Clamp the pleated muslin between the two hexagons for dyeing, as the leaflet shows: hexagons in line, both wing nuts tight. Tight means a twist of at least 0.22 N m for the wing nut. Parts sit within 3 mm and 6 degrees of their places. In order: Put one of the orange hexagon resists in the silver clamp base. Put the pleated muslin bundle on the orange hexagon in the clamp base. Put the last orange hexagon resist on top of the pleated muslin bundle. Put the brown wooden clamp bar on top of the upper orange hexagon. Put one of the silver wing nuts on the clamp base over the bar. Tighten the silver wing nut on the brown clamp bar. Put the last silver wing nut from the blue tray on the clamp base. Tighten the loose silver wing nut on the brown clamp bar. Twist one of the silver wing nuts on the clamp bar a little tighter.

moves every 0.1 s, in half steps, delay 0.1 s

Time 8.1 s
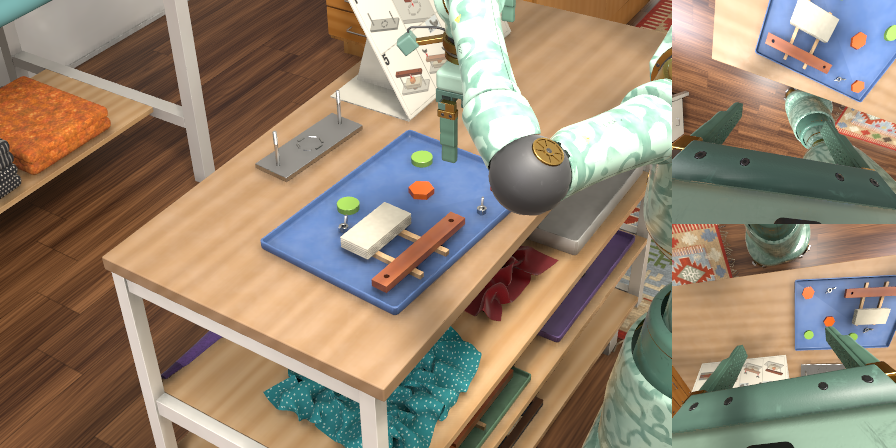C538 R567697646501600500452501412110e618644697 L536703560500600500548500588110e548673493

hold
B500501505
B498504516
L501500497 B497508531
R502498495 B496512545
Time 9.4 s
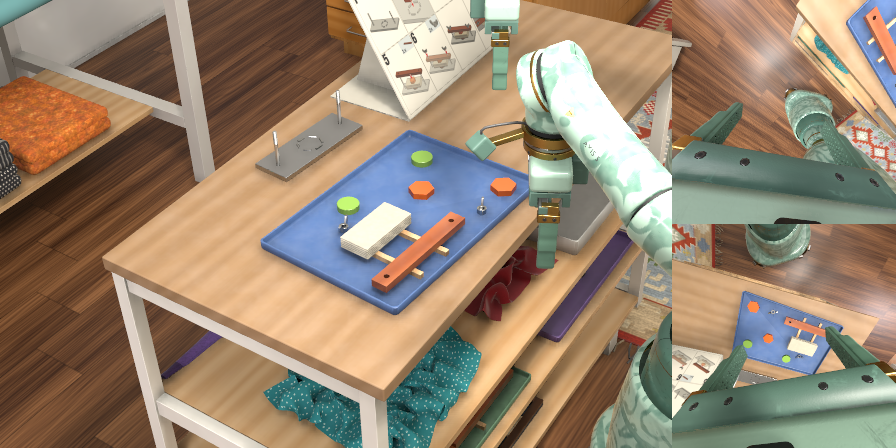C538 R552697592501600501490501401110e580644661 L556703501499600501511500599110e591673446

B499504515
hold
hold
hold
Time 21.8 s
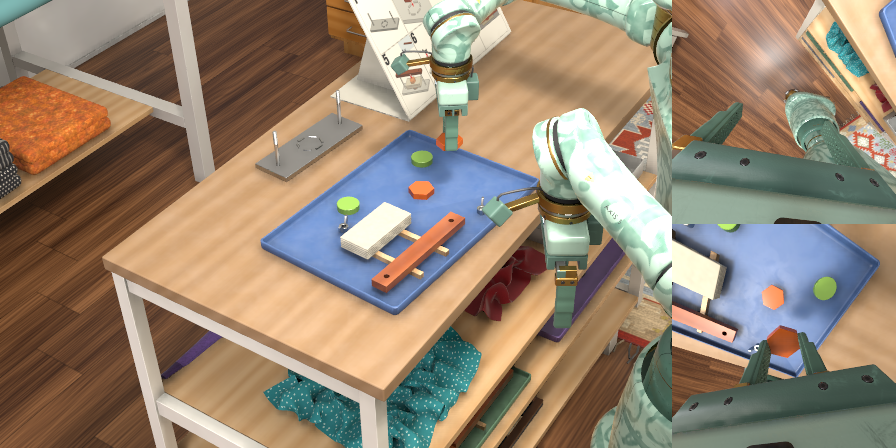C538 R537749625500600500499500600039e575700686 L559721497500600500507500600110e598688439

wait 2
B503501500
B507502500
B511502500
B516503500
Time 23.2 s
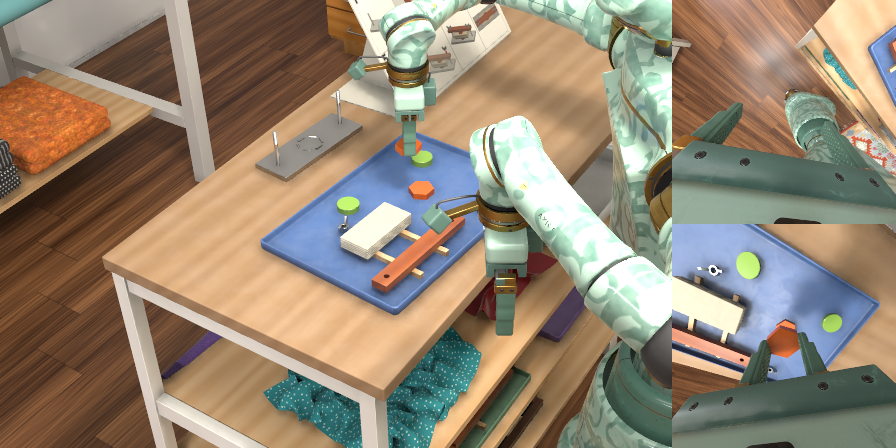C538 R518749623500600500499500600039e557700684 L541721494500600500507500600110e580688437

B504501500
hold
hold
hold
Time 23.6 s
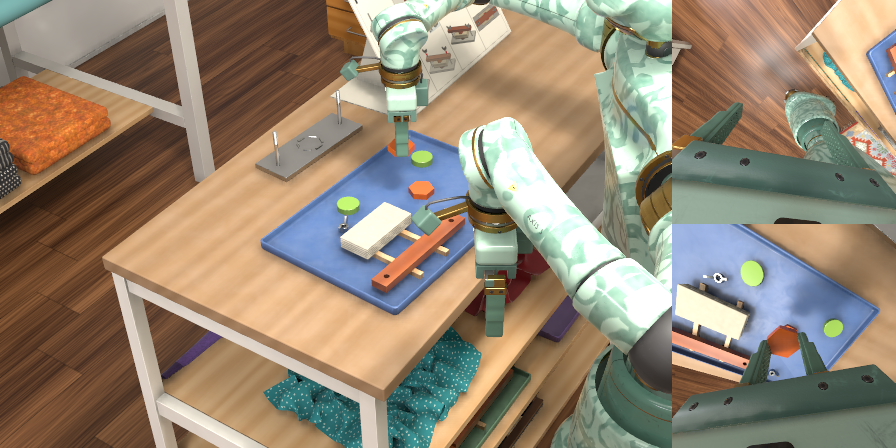C538 R516749623500600500499500600039e554700683 L538721494500600500507500600110e577688436

R491500509500494500500
R480498522500486500500
R464498538500478500500
R450498550501472502500
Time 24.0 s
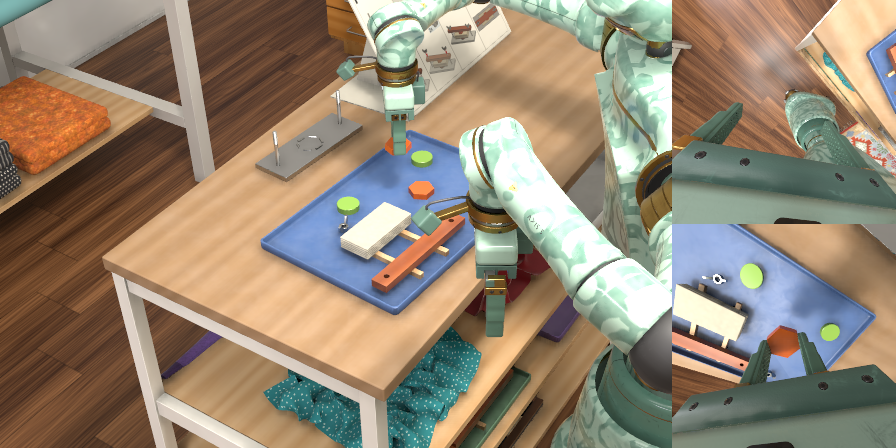C538 R514749625500600500494500600039e555699684 L538721494500600500507500600110e577688436

R444498556501466502500
R443498559500464500500
R442498560500464500500
R442498560501466502500
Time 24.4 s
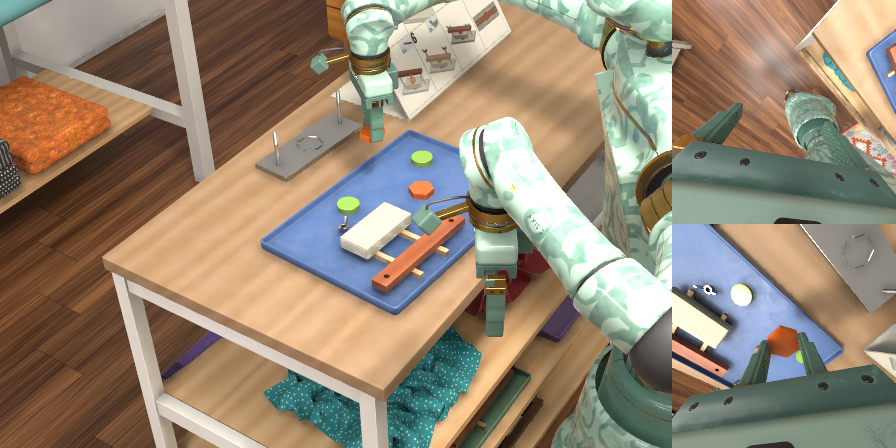C538 R502749636501600500470500595039e556697684 L538721494500600500507500600110e577688436

R442498560501466502500
R442498560501464502500
R442500560501464502500
R442500557499464503500
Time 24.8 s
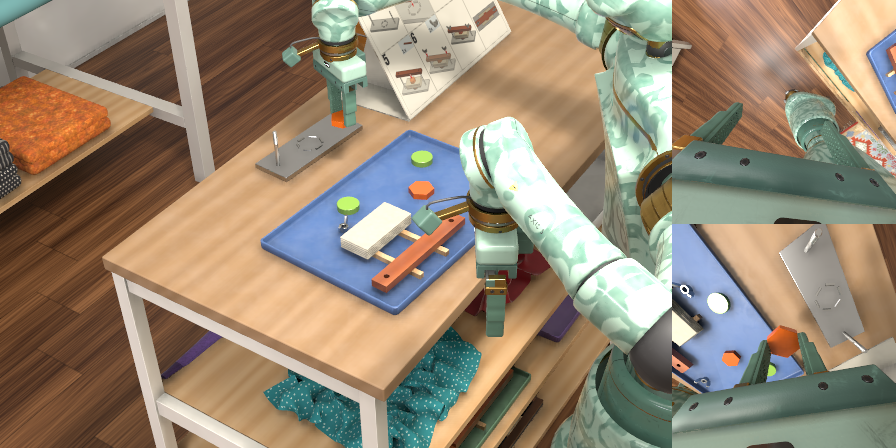C538 R489749649501600500446501584039e553695682 L538721494500600500507500600110e577688436

R442506557499466503500
R446516555501468502500
R462540539503476501500
R479560521501488502500
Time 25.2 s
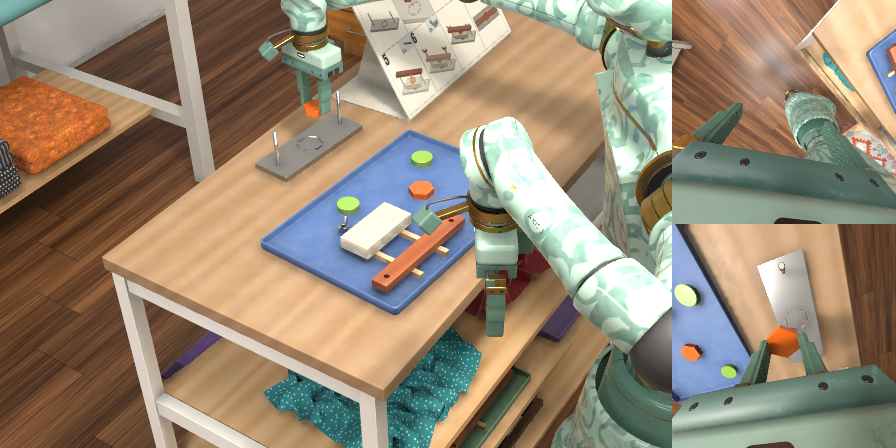C538 R476751661501600499426501568039e547695674 L538721494500600500507500600110e577688436

R491558509501496502500
R498538501501498502500
R501518497
hold
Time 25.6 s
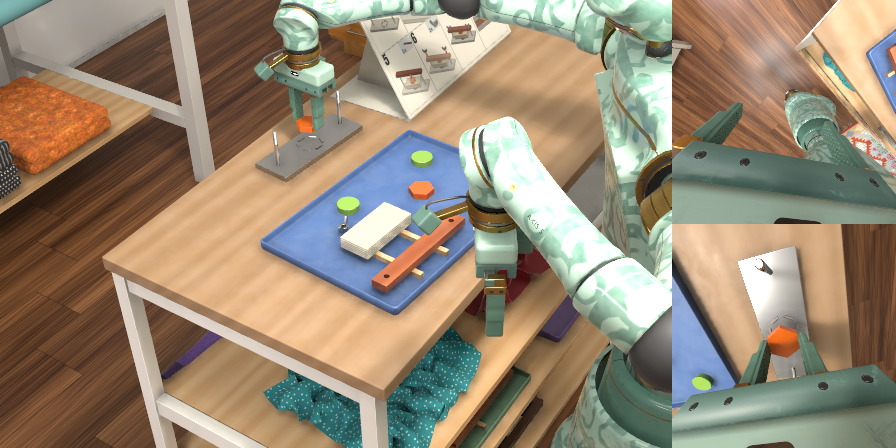C538 R473762664500600500422500563039e545701672 L538721494500600500507500600110e577688436

R500500500
hold
hold
hold
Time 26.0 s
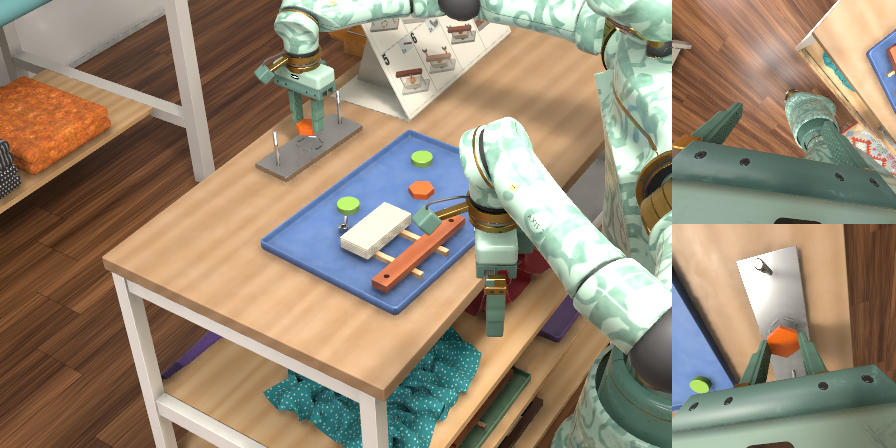C538 R473763664500600500422500563039e545701672 L538721494500600500507500600110e577688436

hold
R503510501
R503520501
R501528502500502500500
R501530502
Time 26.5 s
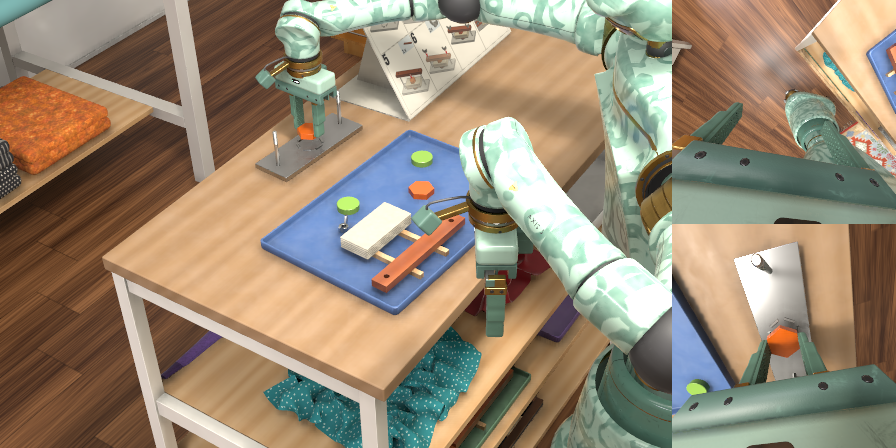C538 R473766664500600500422500563039e545703672 L538721494500600500507500600110e577688436

R500526500
R500518500
R500508500
R503502501
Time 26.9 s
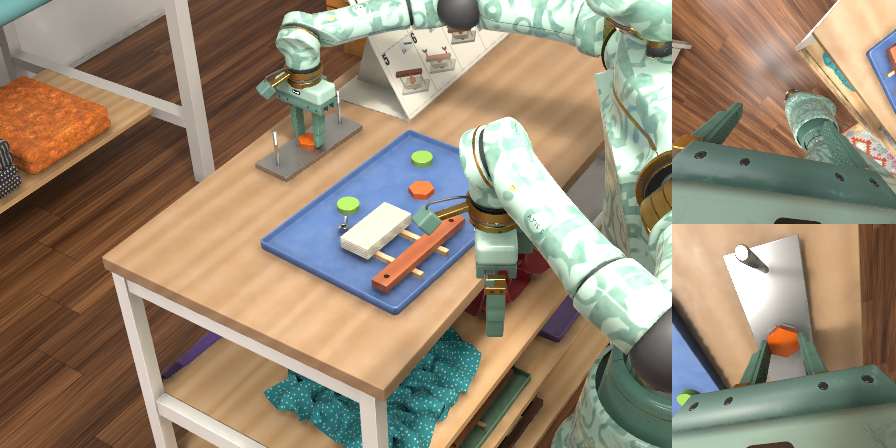C538 R473771664500600500423500564039e545706671 L538721494500600500507500600110e577688436

hold
hold
R503502501500500500514
R503502501500500500513
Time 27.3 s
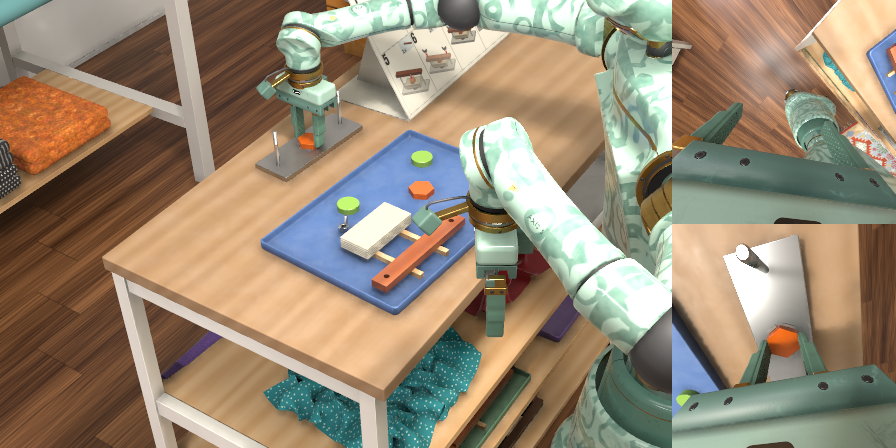C538 R473771664500600500423500563044e545706671 L538721494500600500507500600110e577688436

hold
hold
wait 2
R500484500
R502466499
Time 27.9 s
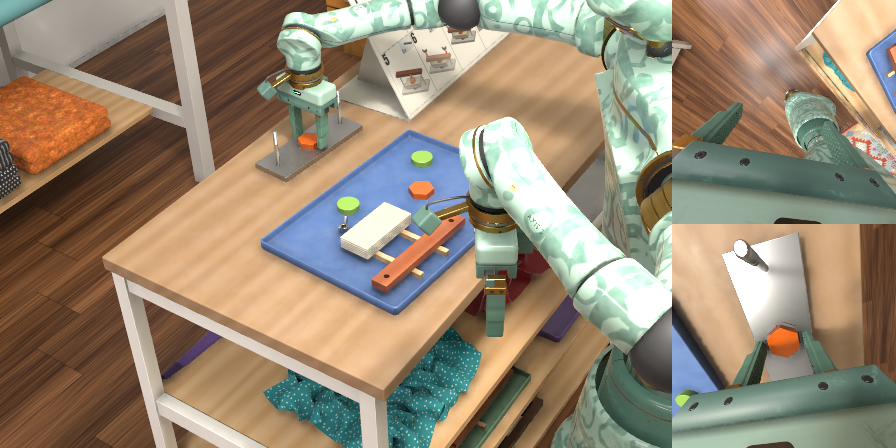C538 R473771665500600500423500564052e545706671 L538721494500600500507500600110e577688436

R503438496
R505420488500500500520
R515426462
R528448434
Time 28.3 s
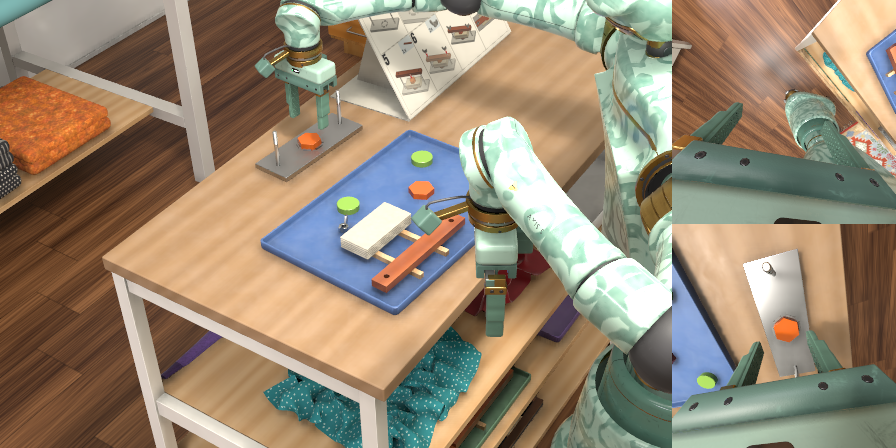C538 R474757662499600500423500564071e546699673 L538721494500600500507500600110e577688436

R536474416
R539496405
R540508403
R541508400
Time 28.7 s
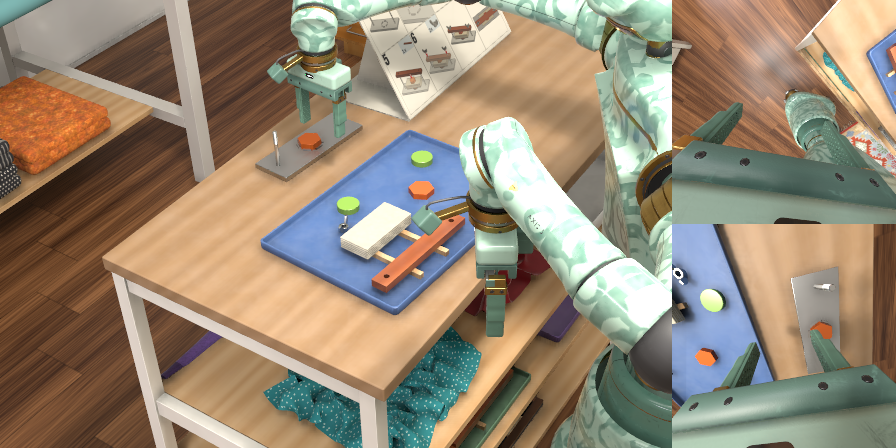C538 R482753644499600500423499564072e548695675 L538721494500600500507500600110e577688436

R541508402499498498500
R541508402
R541508400
R539508401e475516463
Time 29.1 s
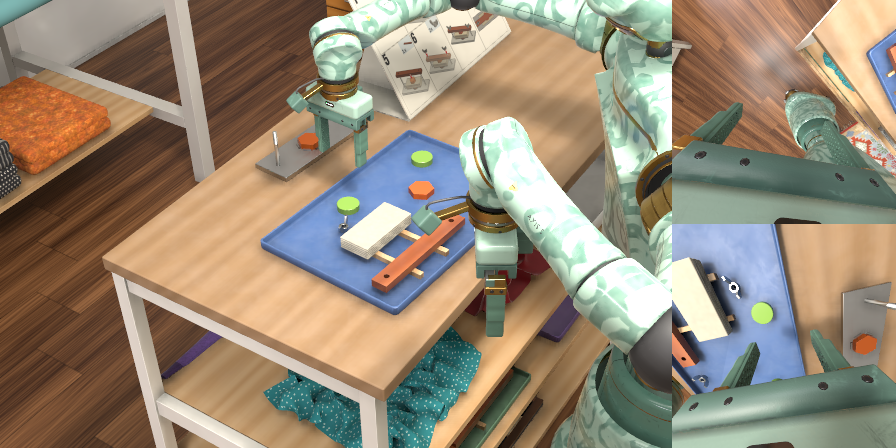C538 R491755623500600500422500563072e545696672 L538721494500600500507500600110e577688436

R540508403
R539508405
R538506408500500500500
R534508417
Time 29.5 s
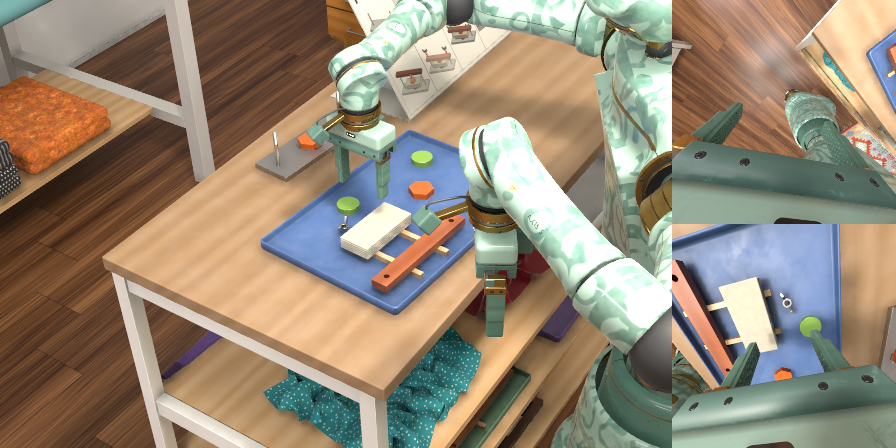C538 R499756604500600500422500563072e540699663 L538721494500600500507500600110e577688436

R525512443
R515516469
R507512487
hold
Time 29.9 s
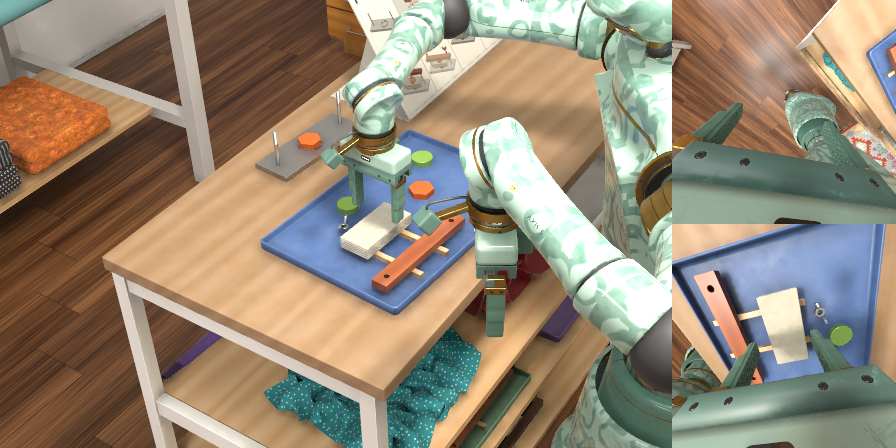C538 R504759591500600501422500563072e537701655 L538721494500600500507500600110e577688436

hold
hold
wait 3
R499500503
hold
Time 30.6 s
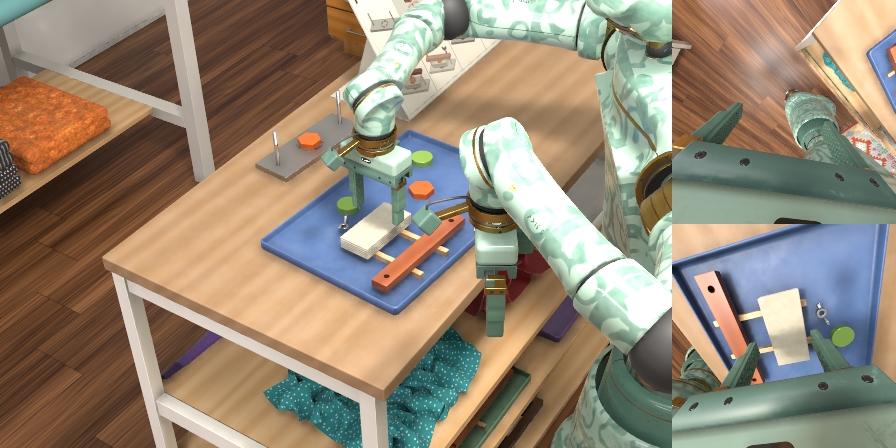C538 R504760591500600500422500563072e537701655 L538721494500600500507500600110e577688436

hold
hold
R498510501
R497522502
R497534502500498500500
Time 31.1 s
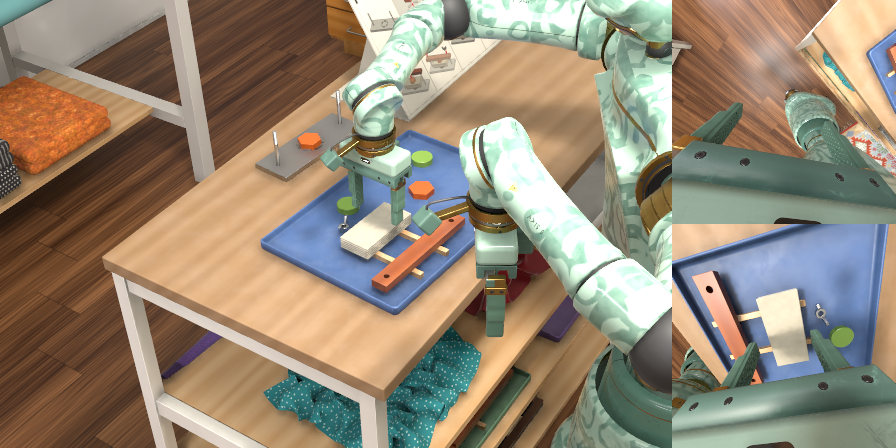C538 R504761591500600500422500563072e537702655 L538721494500600500507500600110e577688436

R497542504
R498538501
R500526500
R500514500
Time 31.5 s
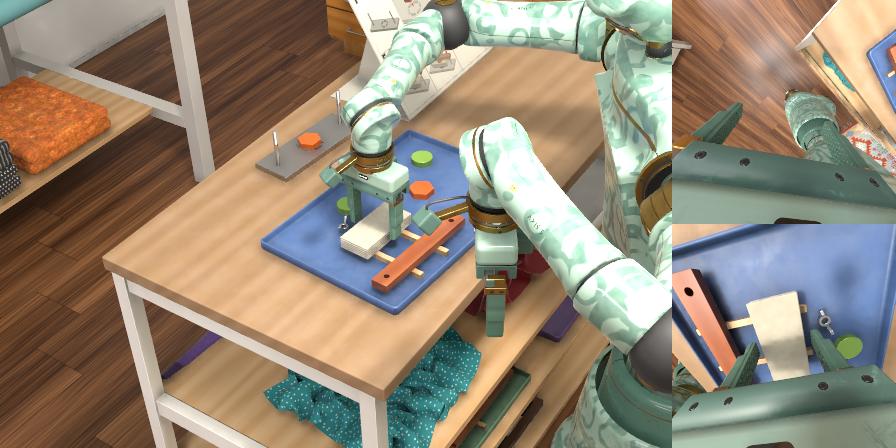C538 R503769591500600500422500562072e537707655 L538721494500600500507500600110e577688436

hold
hold
R503498501500500500474
hold
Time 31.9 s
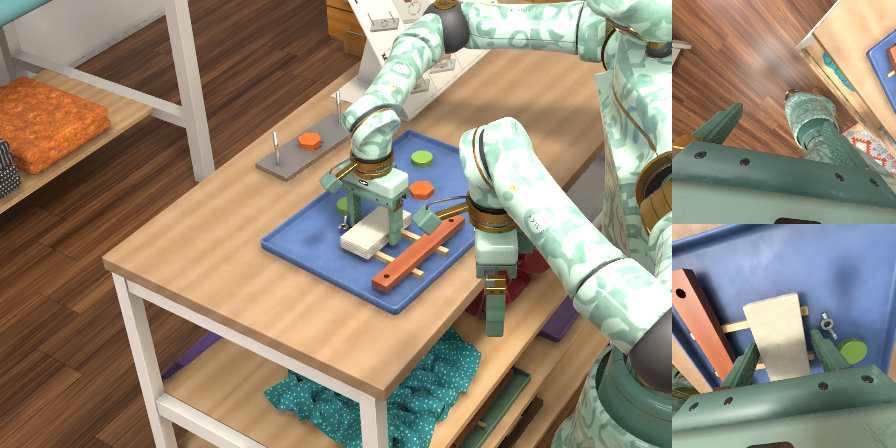C538 R503771591500600500422500562072e537708655 L538721494500600500507500600110e577688436

hold
R500500500
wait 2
R500484500
R500468500
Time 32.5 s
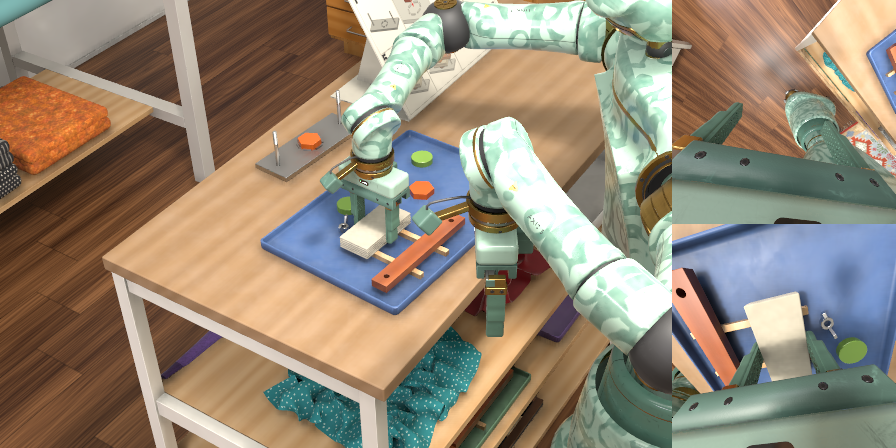C538 R503771591500600500422500562057e537708655 L538721494500600500507500600110e577688436

R502460499
R503462501
R503476501
hold
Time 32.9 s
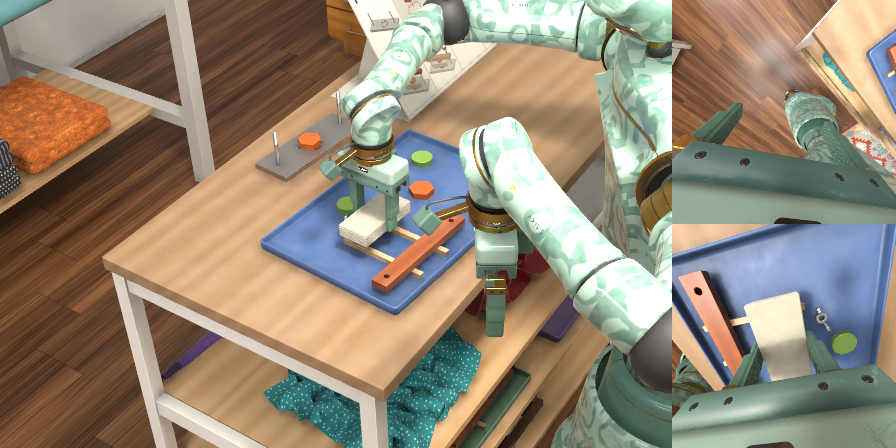C538 R503764591500600500422500562057e537703655 L538721494500600500507500600110e577688436

hold
R500484500
R498466505
R492448523
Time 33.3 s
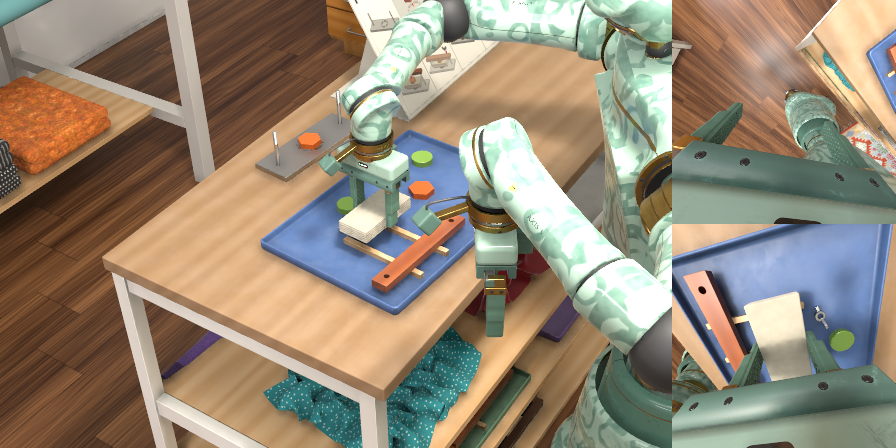C538 R503762591500600500422500562057e537702655 L538721494500600500507500600110e577688436

R485440543
R474454569
R466478587
R462492597500502500500
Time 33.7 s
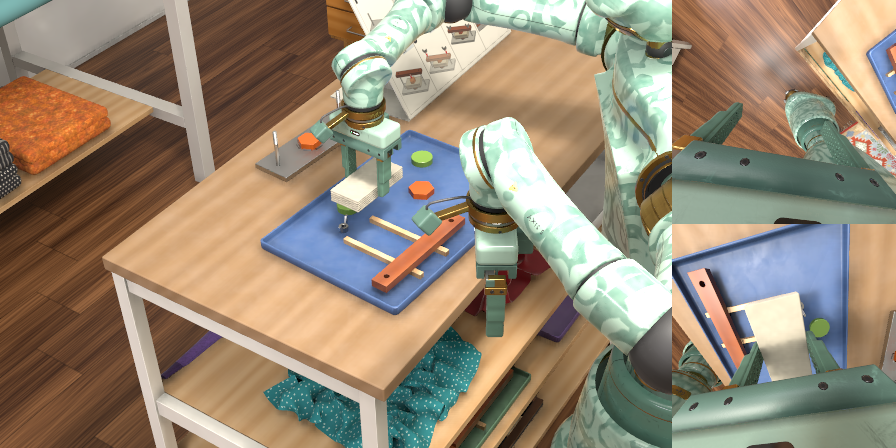C538 R499751600500600500422500562057e540695661 L538721494500600500507500600110e577688436

R462496597
R463498598
R464498596
R462498597
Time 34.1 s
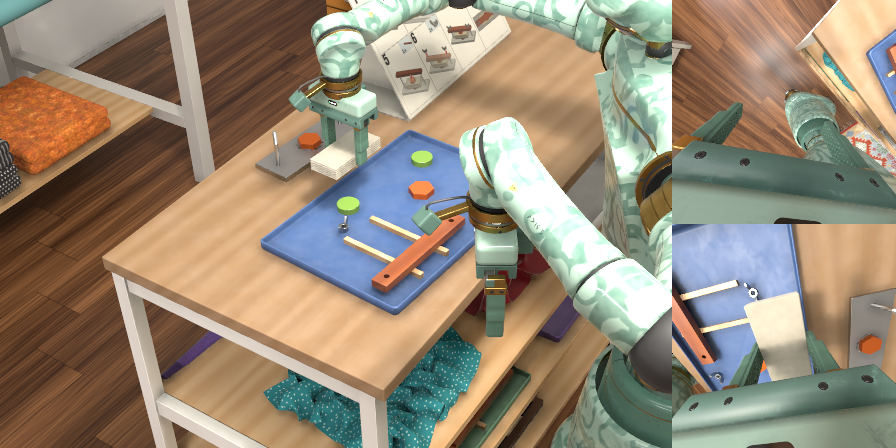C538 R492750619501600500422501563057e544694670 L538721494500600500507500600110e577688436

R462500597
R464500596500502500500
R464498596
R462500597
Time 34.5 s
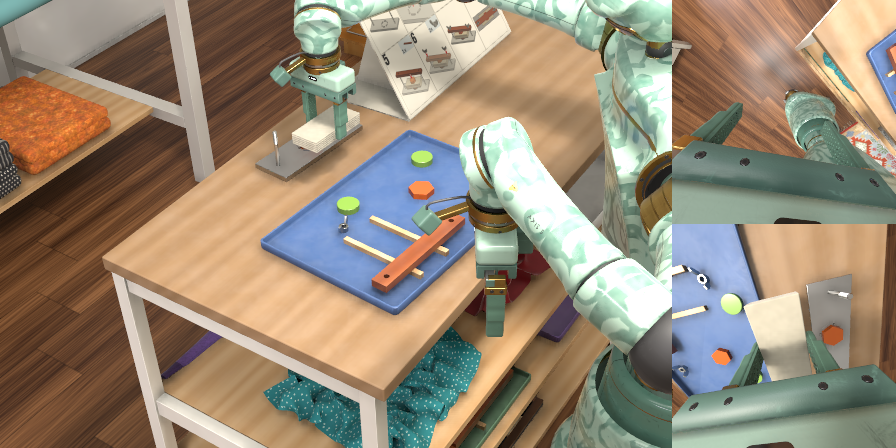C538 R482750642501600499422501563057e547694674 L538721494500600500507500600110e577688436

R464506591
R473530570
R482554546
R491552521
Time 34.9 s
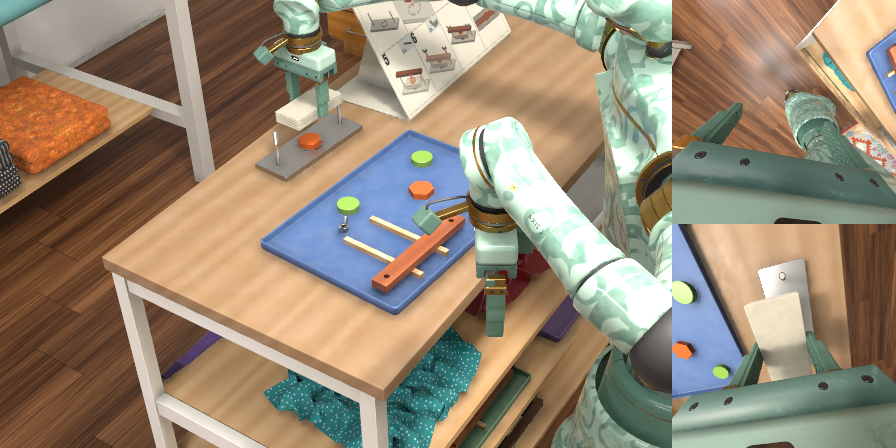C538 R474753661501600499423501564057e545695672 L538721494500600500507500600110e577688436

R498538505
R502520499
hold
hold
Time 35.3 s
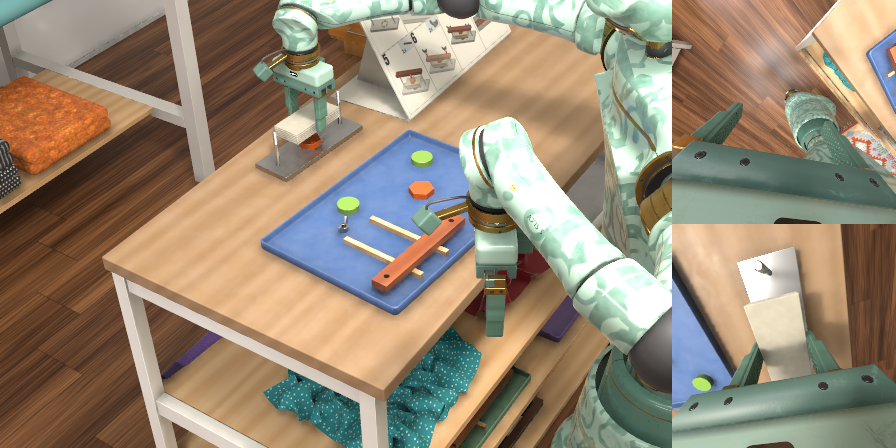C538 R473762664500600500423500563057e545700671 L538721494500600500507500600110e577688436

hold
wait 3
R500514500501502502500
R502528499
R502532499
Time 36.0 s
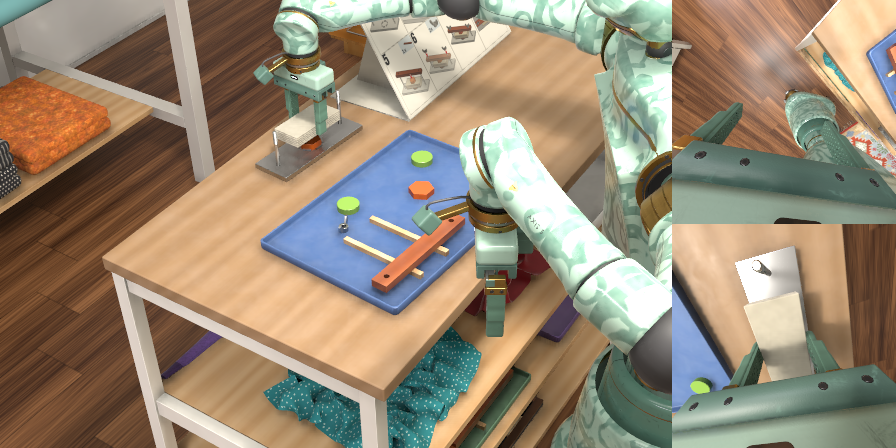C538 R473763664500600500423500564057e545701671 L538721494500600500507500600110e577688436

R500526500
R500514500
hold
hold
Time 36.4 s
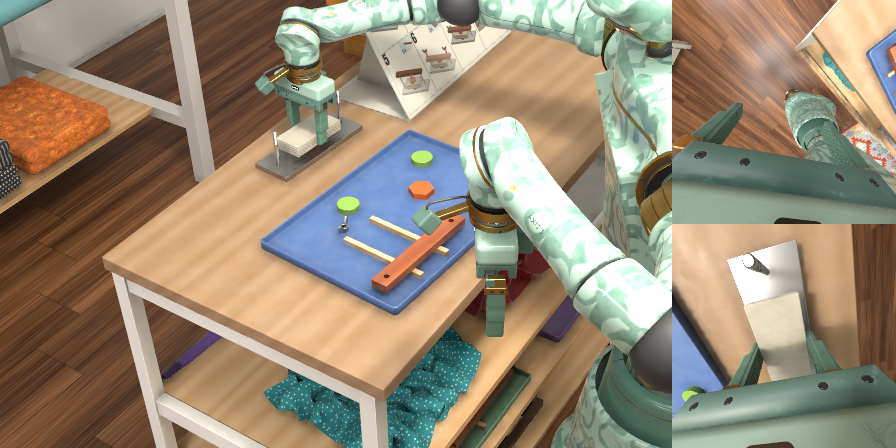C538 R473768664500600501423499564057e545704671 L539721494500600500507500600110e577688436

R503502501500500500515
hold
hold
R500498500
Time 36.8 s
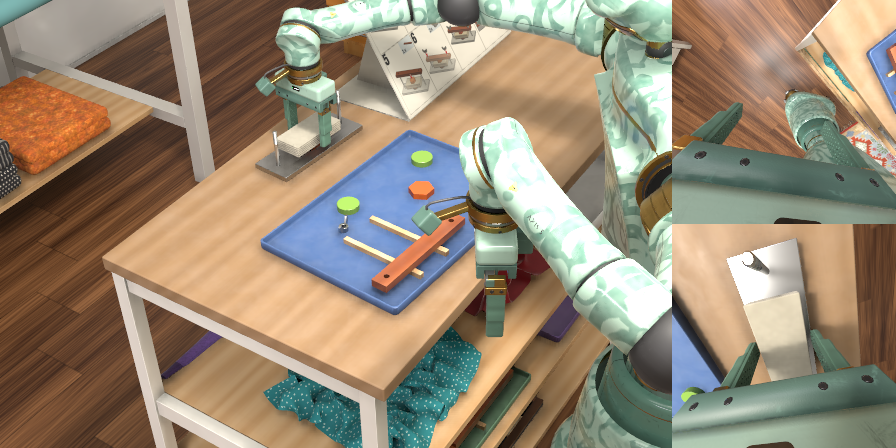C538 R473769664500600501423499564072e545704671 L538721494500600500507500600110e577688436

hold
hold
hold
R502484499
R502466499
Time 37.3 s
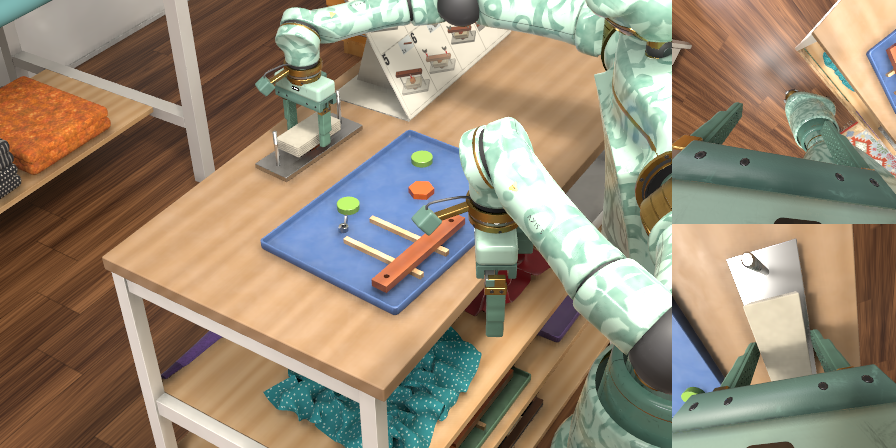C538 R473769664500600501423499564072e545704671 L538721494500600500507500600110e577688436

R505440497
R513426490500500500480
R536438471
R561462450e538484548
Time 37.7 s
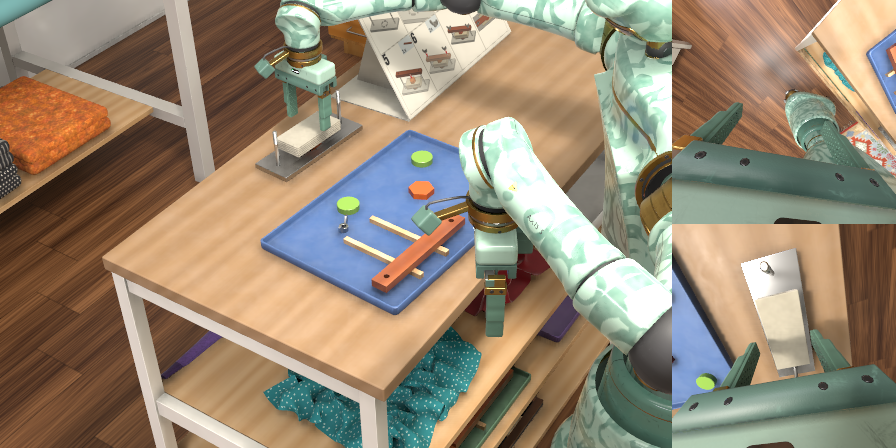C538 R474758663499600501423499564066e546698673 L538721494500600500507500600110e577688436

R575488438
R578502434
R578510434
R578512434499498498500
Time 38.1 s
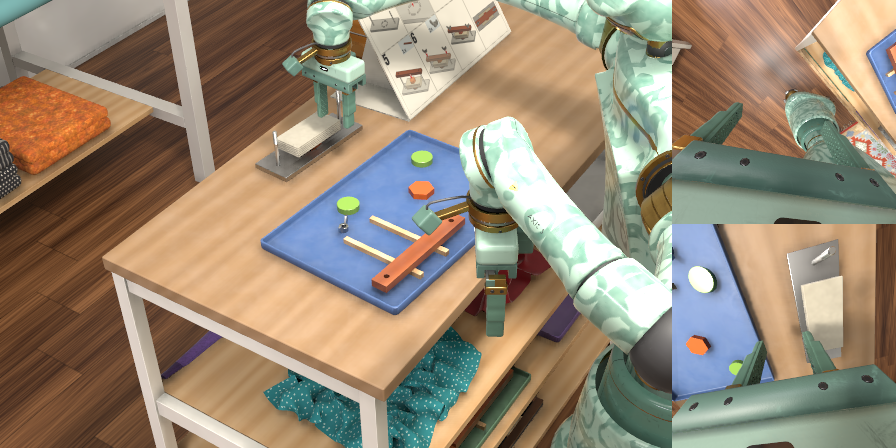C538 R489753651499600501423499564052e554696683 L539721494500600500507500600110e577688436

R580512433
R580510433
R580510433
R580514433
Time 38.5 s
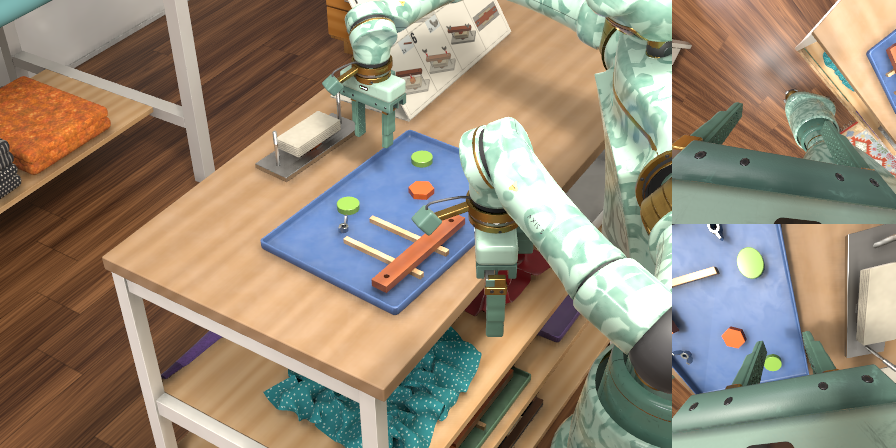C538 R506755637499600501423499563052e558698687 L538721494500600500507500600110e577688436

R574520439
R560528448
R536532466
R516530484
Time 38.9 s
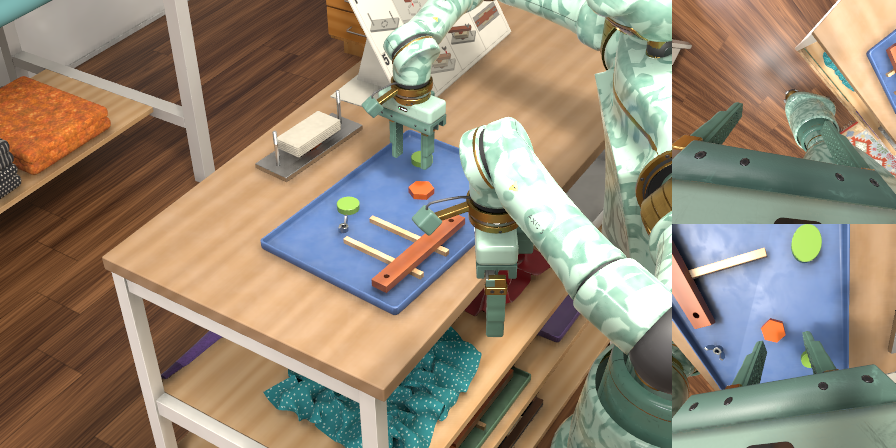C538 R521759625499600501423499563052e558701687 L538721494500600500507500600110e577688436

R505518497
R502506499
hold
R502500499
